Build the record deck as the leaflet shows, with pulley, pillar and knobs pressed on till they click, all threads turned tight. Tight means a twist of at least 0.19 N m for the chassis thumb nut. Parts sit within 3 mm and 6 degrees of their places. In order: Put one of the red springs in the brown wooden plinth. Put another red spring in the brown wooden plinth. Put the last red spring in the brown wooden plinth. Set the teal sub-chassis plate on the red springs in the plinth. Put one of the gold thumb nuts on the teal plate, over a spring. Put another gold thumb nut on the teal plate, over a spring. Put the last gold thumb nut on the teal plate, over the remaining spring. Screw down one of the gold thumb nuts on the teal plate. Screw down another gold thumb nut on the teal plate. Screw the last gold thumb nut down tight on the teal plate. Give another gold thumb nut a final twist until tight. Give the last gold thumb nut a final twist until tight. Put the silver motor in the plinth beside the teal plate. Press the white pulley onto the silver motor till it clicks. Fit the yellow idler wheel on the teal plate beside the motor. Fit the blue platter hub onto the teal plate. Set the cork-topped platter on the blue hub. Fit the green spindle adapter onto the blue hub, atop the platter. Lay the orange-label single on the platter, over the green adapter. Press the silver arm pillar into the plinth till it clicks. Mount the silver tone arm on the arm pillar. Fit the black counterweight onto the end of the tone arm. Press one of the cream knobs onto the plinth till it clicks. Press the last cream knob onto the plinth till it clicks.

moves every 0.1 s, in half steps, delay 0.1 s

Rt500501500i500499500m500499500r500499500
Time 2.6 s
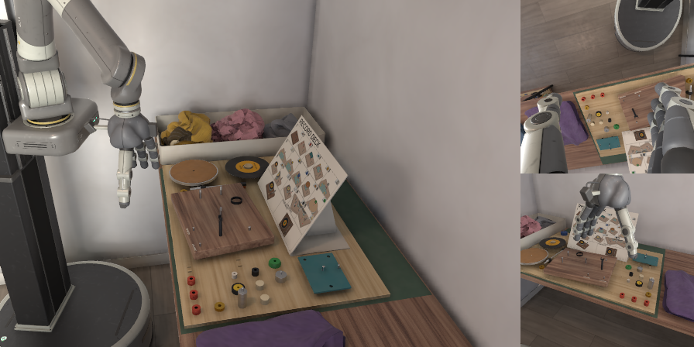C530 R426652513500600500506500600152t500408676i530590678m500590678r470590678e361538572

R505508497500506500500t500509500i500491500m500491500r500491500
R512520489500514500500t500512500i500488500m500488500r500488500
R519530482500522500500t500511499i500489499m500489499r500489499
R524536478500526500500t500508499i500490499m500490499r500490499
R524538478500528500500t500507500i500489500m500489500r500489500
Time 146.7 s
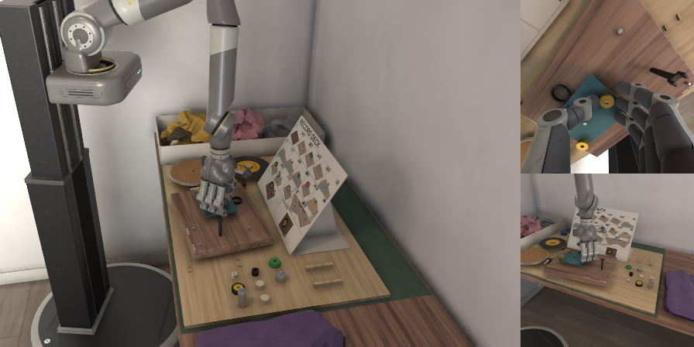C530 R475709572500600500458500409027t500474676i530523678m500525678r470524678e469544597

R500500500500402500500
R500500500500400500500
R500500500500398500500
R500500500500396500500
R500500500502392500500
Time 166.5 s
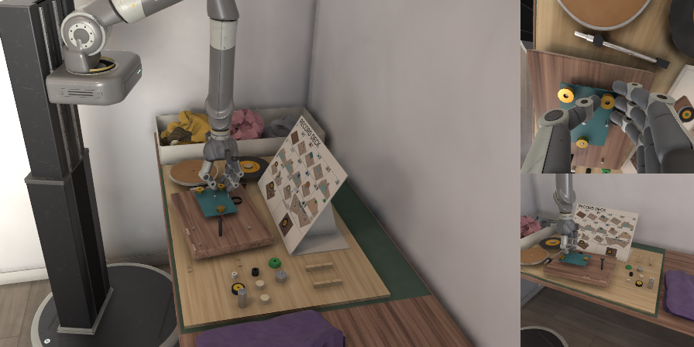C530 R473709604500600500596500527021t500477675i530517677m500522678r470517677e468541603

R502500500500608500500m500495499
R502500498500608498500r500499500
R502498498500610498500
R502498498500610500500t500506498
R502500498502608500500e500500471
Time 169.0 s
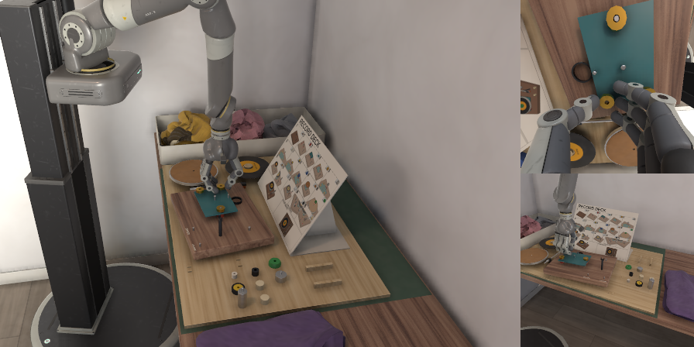C530 R473709604499600500401499489026t500474676i530519677m500524678r470519677e466546574

R500500500500450500500m500499500
R502500500500414500500
R502500500500400500500
R500500500502398500500
R500500500502394500500
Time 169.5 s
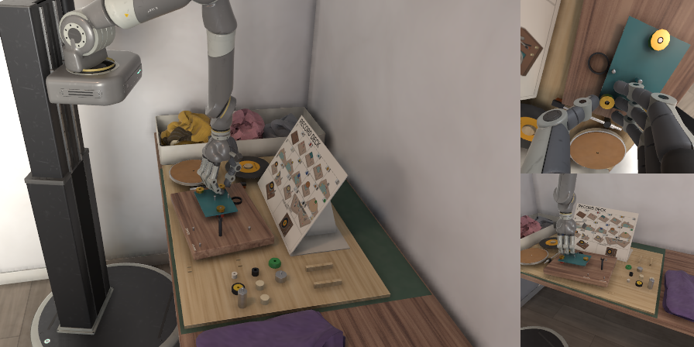C530 R473709603500600500434500425026t500474676i530519677m500524678r470519677e467544581

R500500500500392500500i500502500r500502500
R500500500498390500500i500503501r500504501
R500500500500390500500i500503501
R500498500500392500500
R500498498500392500500i500502500m500501500
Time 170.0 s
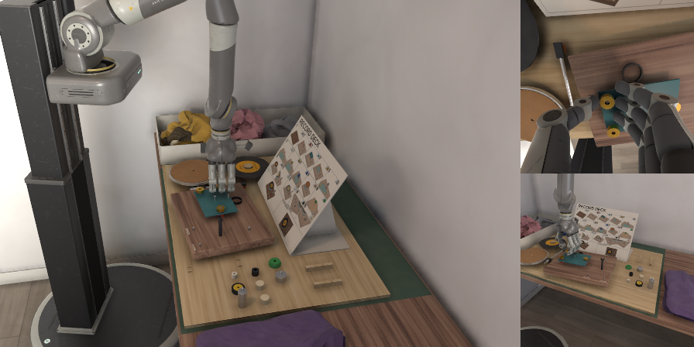C530 R473709603500600500522500402026t500474676i530522678m500524678r470522678e468542594

R500500500500392500500i500502500r500501500
R500500502500392500500
R500500500500392500500
R500500500500392500500r500501500
R500500500500392500500
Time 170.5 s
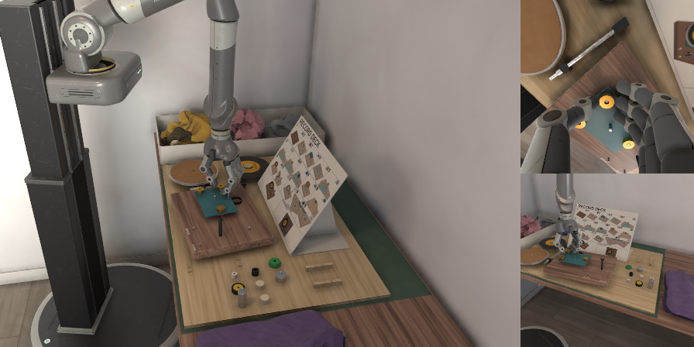C530 R473709604500600500595500470027t500474676i530524678m500524678r470524678e468541600

R500500500500392500500
R500500500500392500500
R500500500500392500500
R500500500500392500500t500499500
R500500500500392500500
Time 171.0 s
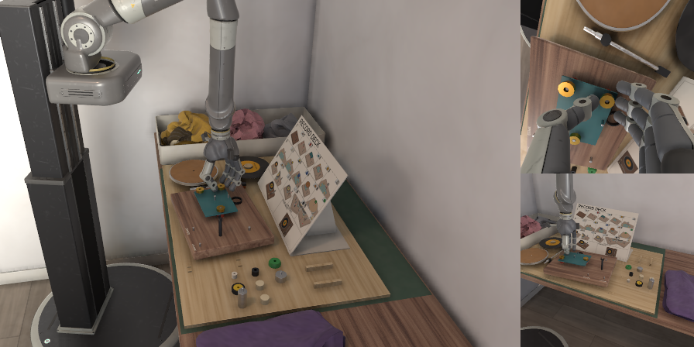C530 R473709604500600500566500575027t500474676i530524678m500524678r470524678e468541603

R500500500500392500500
R500500500500392500500
R500500500500392500500i500501500
R500500500500392500500
R500500500500392500500
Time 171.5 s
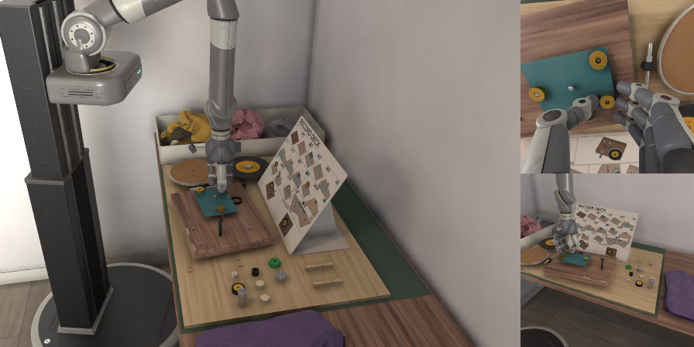C530 R473709604500600500468500595028t500473676i530524678m500524678r470524678e468541605

R500500500500398500500
R500500500500434500500
R500500500500476500500
hold
hold
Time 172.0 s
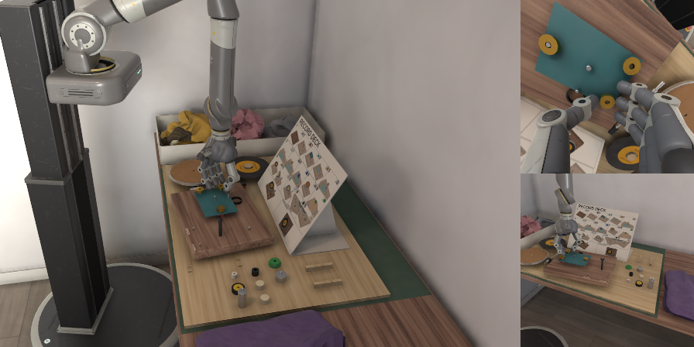C530 R473709604500600500426499568028t500473676i530525678m500524678r470524678e468541607

Rt500505500i500496500m500495500r500496500
hold
Ri500496500r500496500
Rt500501500i500501500m500500499r500501500
Rt500503499i500501500m500498499r500500499
Rt500506497i500499499m500497498r500499499
R498500500500520500500m500496499
R498500500500564500500t500507498i500497499m500495499r500497500
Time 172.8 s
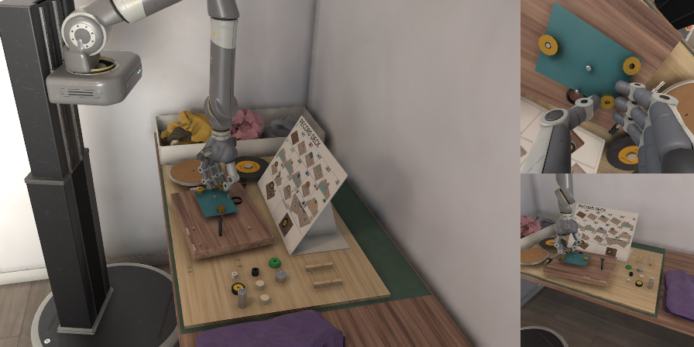C530 R473709604500600500431500572022t500477675i530521677m500523678r470520677e468541607

R498500500500598500500t500506498
R500498500500608500500m500495499
R500498502500610500500
R500500502500610500500i500499500
R500500502500608500500
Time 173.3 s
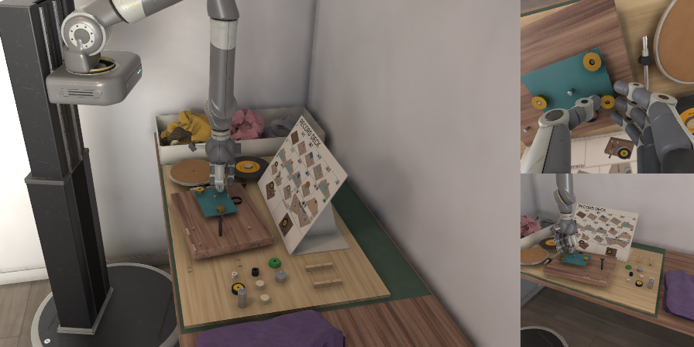C530 R473709603500600500513500599022t500477675i530519677m500522678r470518677e468541605

R500500502500608500500
R500500502500608500500
R502498502500608500500
R502498500500608500500
R502500500500608500500m500494498
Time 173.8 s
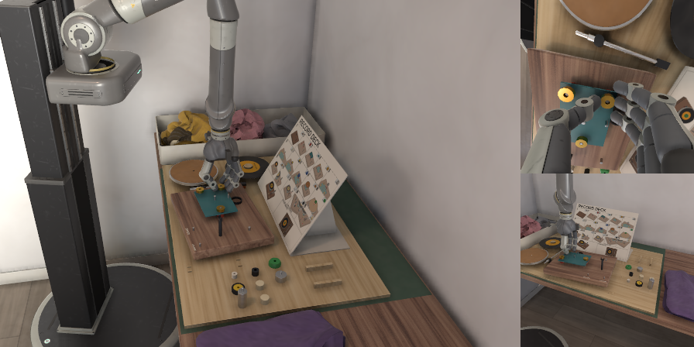C530 R473709603500600500596500529022t500477675i530519677m500522678r470518677e468541603

R502500502500608498500
R502498500500608498500
R502498500500608500500m500495499
R502500500500608500500e501500475
R502500500500608500500
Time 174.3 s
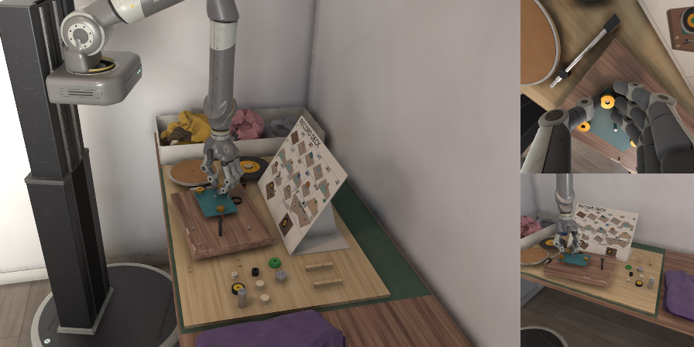C530 R473709604500600500576500435022t500477675i530519677m500522678r470518677e468542600

R502498498500616500500e499500469
R502498498500612500500m500494498e499502466
R502500498500608500500e498504453
R502500498500608498500e496506446
R500500498500610498500
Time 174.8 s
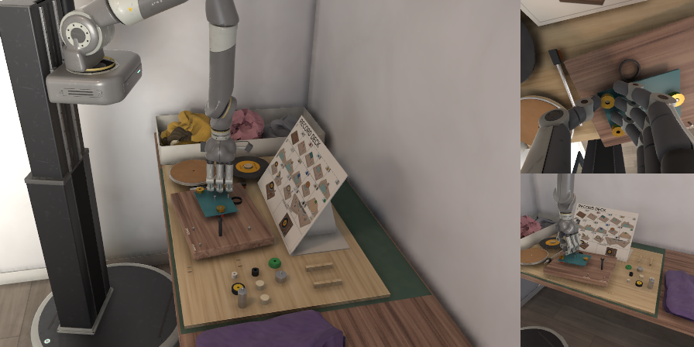C530 R473709604500600500478500402021t500477675i530519677m500522678r470518677e468543589

R500500498500608500500
R500498498500606500500e492512442
R500498498500602500500
R500500498502600500500
R500500498500590500500e494510464
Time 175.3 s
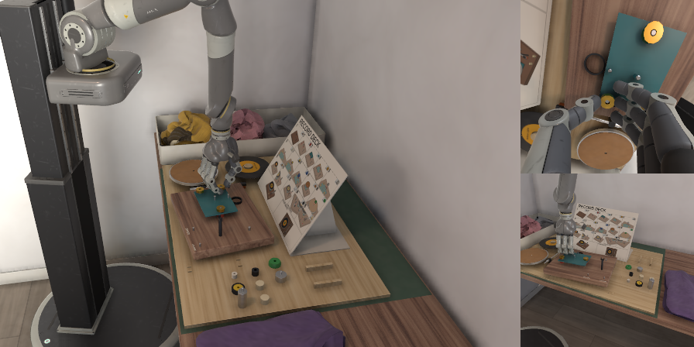C530 R473709604500600500406500466021t500477675i530518677m500522678r470518677e466546576

R498498498500554500500
hold
hold
hold
Rt500503499m500497499
Rt500499500m500501500
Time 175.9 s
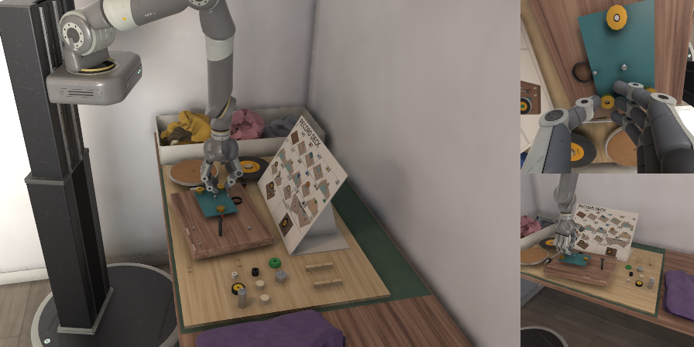C530 R473709604500600500401500490022t500477675i530518677m500522678r470518677e465547572

Rt500498500i500502500m500502500r500502500
Rt500498500i500503500m500502500r500503500
R500500500
hold
R500500500500474500500
R500500500500434500500
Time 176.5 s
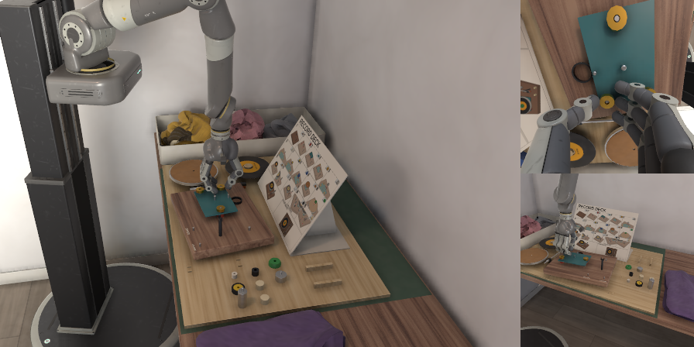C530 R473709603500600500401500489026t500474675i530521677m500524678r470521677e465546572

R500500502500408500500
R500498502500400500500
R500498500500398500500
R500500498500394500500e505490542
R502500500500392500500i500501500r500502500
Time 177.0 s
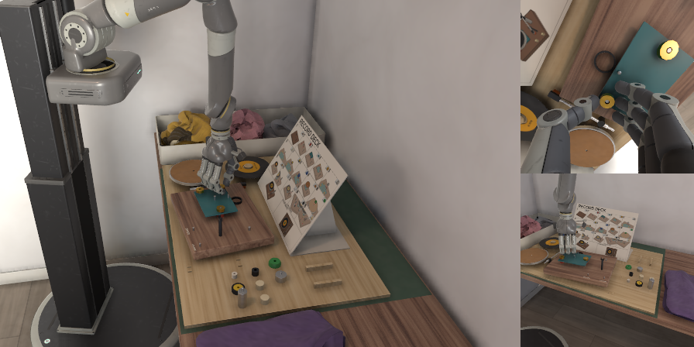C530 R473709604500600500448500415026t500474675i530521677m500524678r470521677e467543584

R502500500500392500500i500502501r500503501
R500500500500390500500
R498500500500388500500
R498500500500388500500t500499500
R500500500500388500500i500501500r500501500
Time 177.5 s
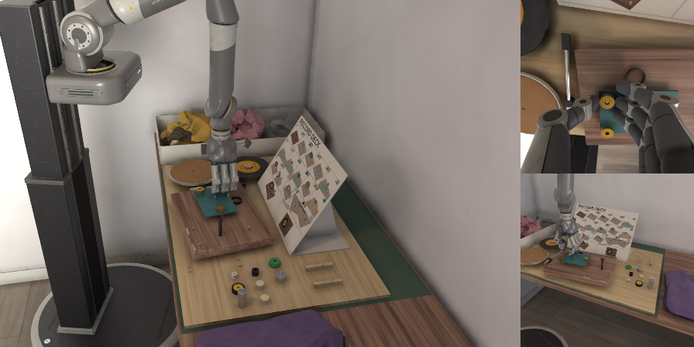C530 R474709604500600500540500408026t500474675i530523678m500524678r470523678e468542596

R500500500500388500500
R500500500500390500500
R500500500500388500500
R500498500500388500500
R500498500500388500500
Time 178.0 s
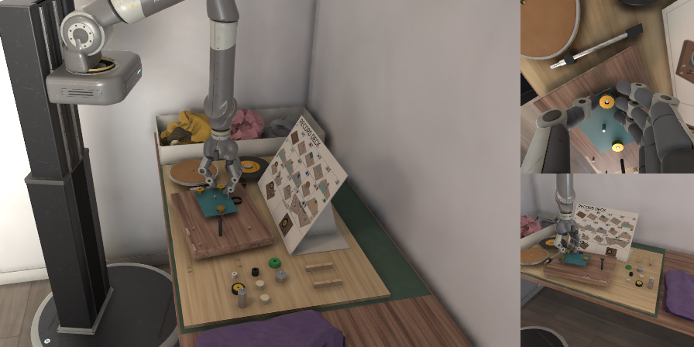C530 R473709604500600500600500502027t500473676i530524678m500524678r470524678e468541602

R500500500500388500500
R500500500500388500500
R500500500500390500500
R500500500500398500500
R500500500500436500500
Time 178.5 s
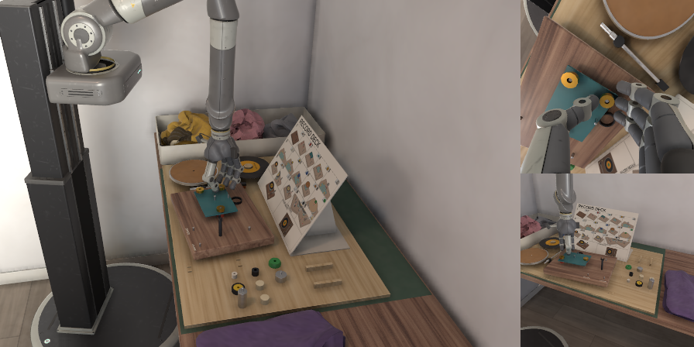C530 R473709604500600500555500584027t500473676i530524678m500524678r470524678e468541603

hold
hold
Rt500503500i500497500m500496500r500496500
Rt500504500i500496500
R500500500500500500500t500501500i500500501m500499500r500499500
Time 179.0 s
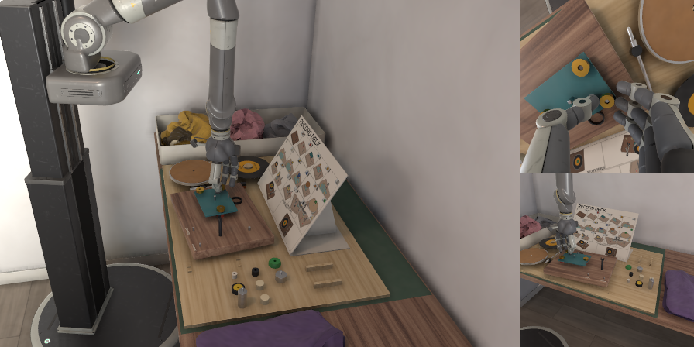C530 R473709604500600500529500596025t500474676i530523678m500523678r470523678e468541604

Rt500502499i500501500m500499499r500500499
Rt500505498i500499499m500498499r500499499
Rt500507498i500497499m500496499r500497499
R500500500500508500500t500506498
R500500500500548500500m500496499
R500500502500590500500t500506499i500499500m500495499r500498500
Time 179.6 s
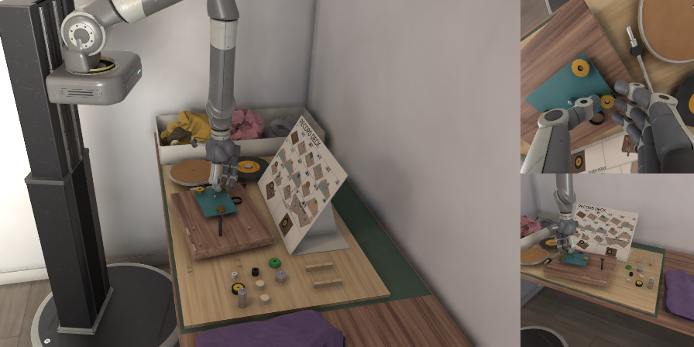C530 R473709604500600500531500595022t500477675i530520677m500522678r470520677e468541604

R500500502500608500500i500499500
R500500500500612500500
R502500500500612500500i500498500m500495499r500499500
R502502502500612500500t500506498m500494498r500499500
R502502502500610498500
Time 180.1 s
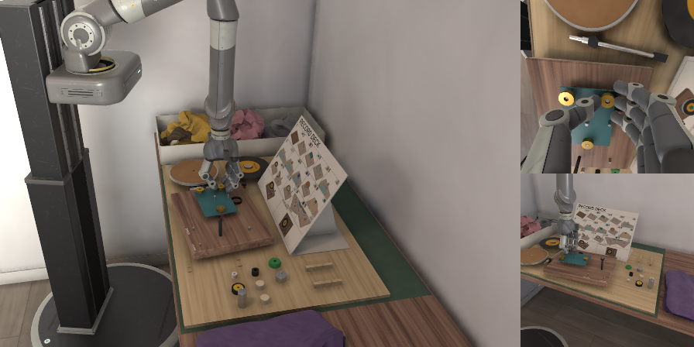C530 R473709603500600500599501517020t500478675i530518677m500521678r470518677e468541602

R502500500500610498500r500499500
R502500500500610500500
R502500500500612500500
R502500500500612498500e499502469
R502500500500610498500
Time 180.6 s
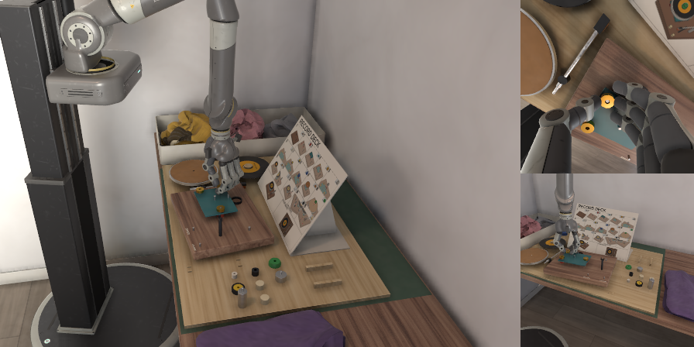C530 R473709604500600500562500422020t500478675i530517677m500521678r470517677e468541598

R502500498500610500500m500493498r500499500e500506451
R502500498500610500500e497508439
R502500498500612500500
R500500498500612500500i500499500
R500500498500606498500e494514436
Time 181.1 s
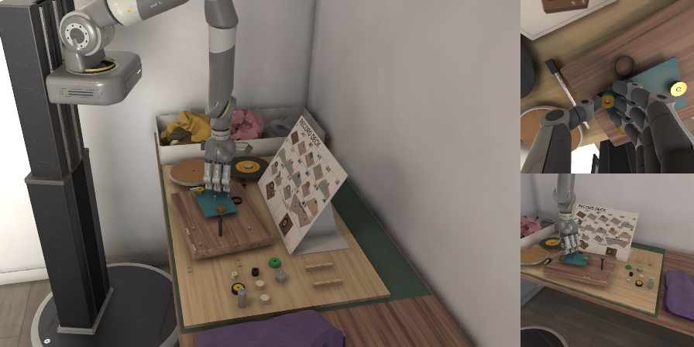C530 R473709604499600500461500408020t500478675i530517677m500521678r470516677e467543584

R500500498500602498500t500506498
R500500498500602500500
R500502498500602500500e494512462
R500500500500574500500
R500500498500532500500
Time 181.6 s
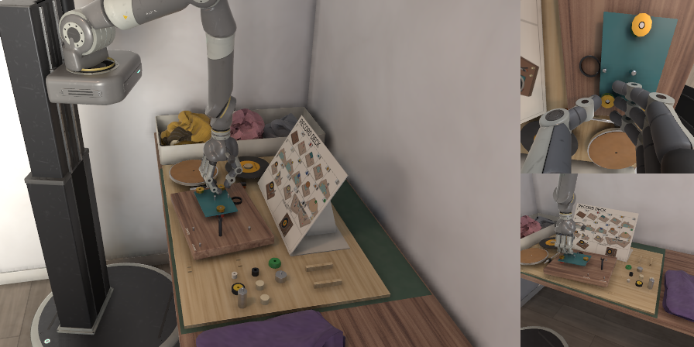C530 R473709604500600500404500472020t500478675i530517677m500521678r470516677e466546574

hold
R498500500500500500500
hold
hold
Rt500503499m500497499
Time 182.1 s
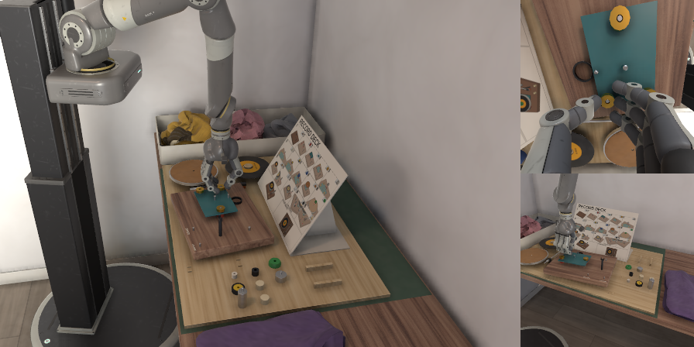C530 R473709604500600500401500487020t500478675i530517677m500521678r470516677e466547572

Rt500499500m500501500
Rt500498500i500502500m500502500r500502500
Rt500497500i500504500m500503500r500504500
Rm500503500
Rt500498500m500502500
hold
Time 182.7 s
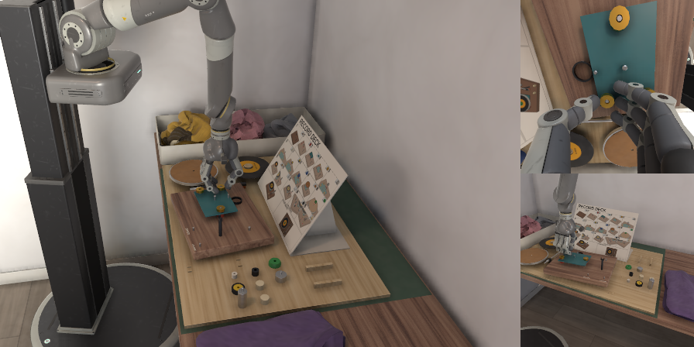C530 R473709604500600500401500486026t500475675i530519677m500524678r470519677e465547573

hold
R502500500500474500500i500503501r500503501
R502500500500434500500r500504501
R500498500500408500500i500503501m500499500r500504501e504490526
R500498500500398500500
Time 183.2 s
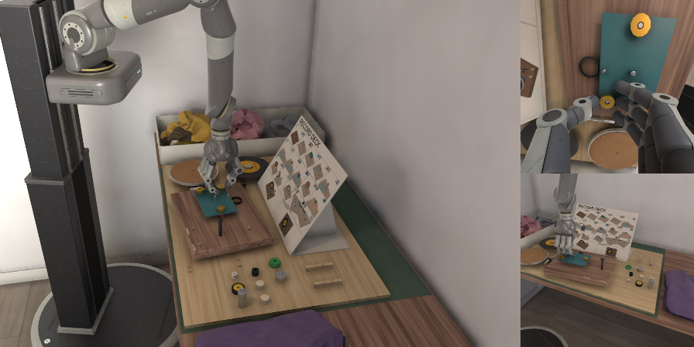C530 R473709604500600500411500455028t500474675i530523678m500525678r470522678e466546575

R500500500500398500500
R500500502500394500500i500501500r500501500
R500500502500392500500
R500500500500390500500
R500500498500390500500
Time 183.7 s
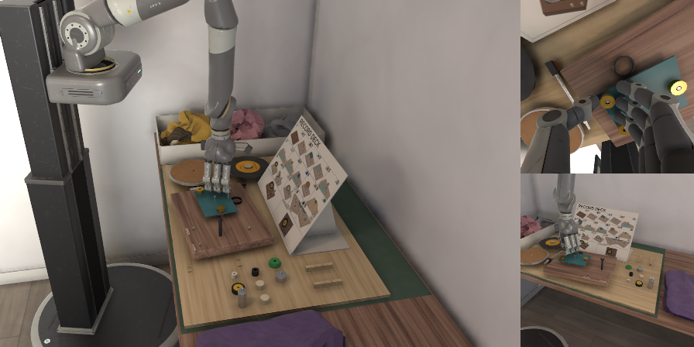C530 R473709604500600500490500400027t500474675i530524678m500524678r470524678e467543587

R500500500500388500500
R500500500500388500500
R500500500500388500500
R500500500500388500500
R500498500500388500500
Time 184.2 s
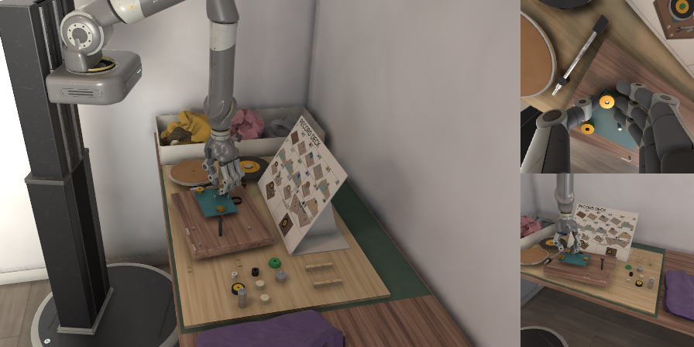C530 R473709604500600500583500445027t500474675i530524678m500524678r470524678e468541598

R500498500498388500500
R500500500498388500500
R500500500500390500500
R500500500500390500500
R500500500500388500500
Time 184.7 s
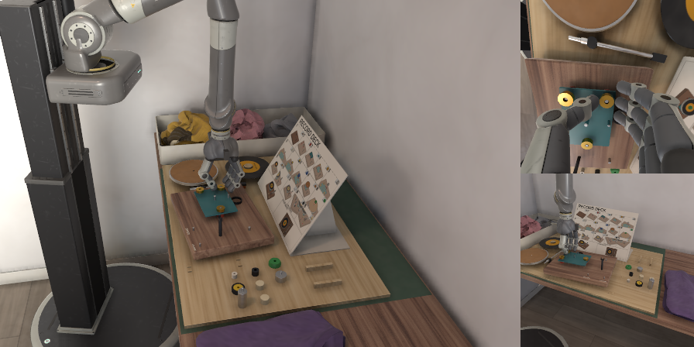C530 R473709604500600500583500556027t500474675i530524678m500524678r470524678e468541603

R500500502500388500500
R500500500500396500500
R500500498500436500500
R500500500500478500500
hold
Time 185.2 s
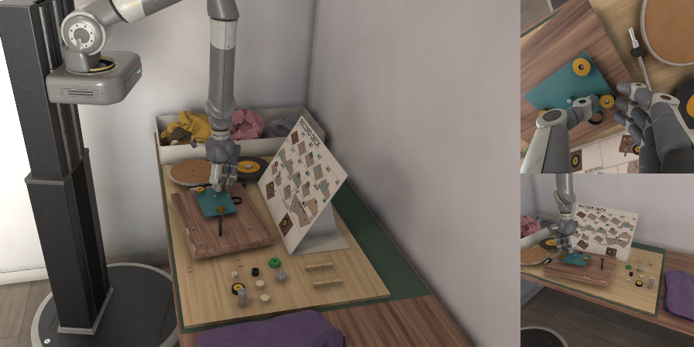C530 R473709604500600500524500597027t500474675i530524678m500524678r470524678e468541604

hold
Rt500499501i500496500m500495500r500496500
Rt500501500i500499500m500498500r500499500
Rt500505499i500498499m500497499r500498499
Rt500509498i500497499m500496499r500497499
R500500500500508500500
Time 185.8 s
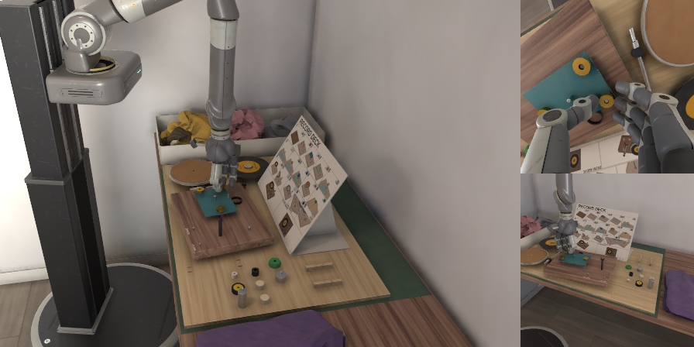C530 R473709604500600500525500597025t500474676i530522678m500522678r470522678e468541604

R500500500500548500500t500507498m500496499
R500500502500590500500i500497500m500494498r500498500
R500500502500610500500t500506498r500498500
R500500500500612500500
R500500500500612500500
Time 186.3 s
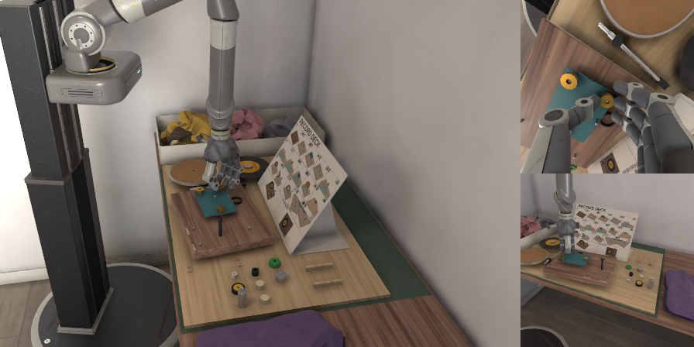C530 R473709604500600500573500568021t500477675i530518677m500521678r470519677e468541604

R502500500500612500500r500499500
R502500500500612500500t500506499
R500500502500612498500
R500500500500612498500i500499500e500502473
R502500500502612500500t500506498m500494499r500499500
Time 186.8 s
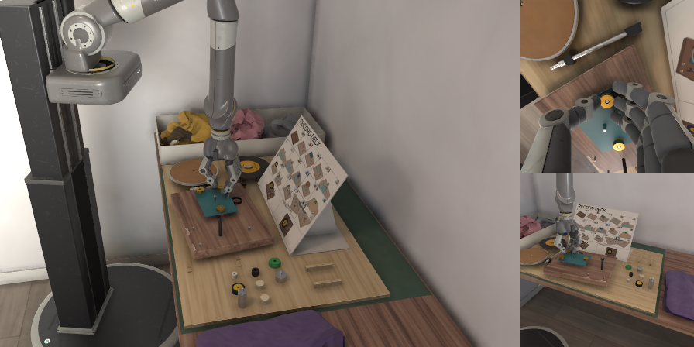C530 R473709604500600500595500468020t500477675i530517677m500521678r470518677e468541602

R502500500502618500500t500506498
R502500500500614500500i500499500m500493498
R502500500500610500500m500493498r500499500
R500502500500610500500
R500502498500610500500t500504499m500494498
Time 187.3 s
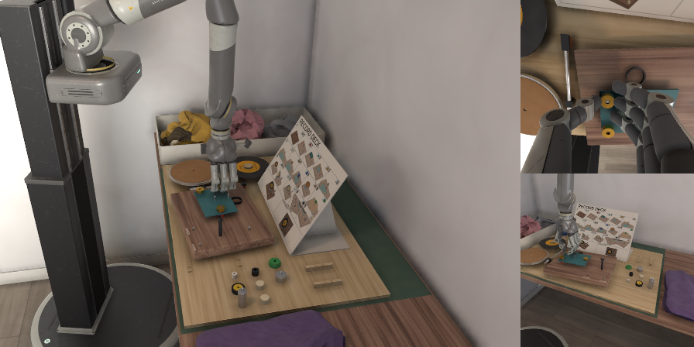C530 R474709604500600500506500400020t500478675i530516677m500522679r470517677e468542589

R500500498500608500500t500503499i500501500m500495498r500501500
R498500500500604500500t500502500m500495499e493514438
R498500500500602500500r500502501
R498500500500600500500m500494498
R500502500500598500500i500501500m500495498e494514464
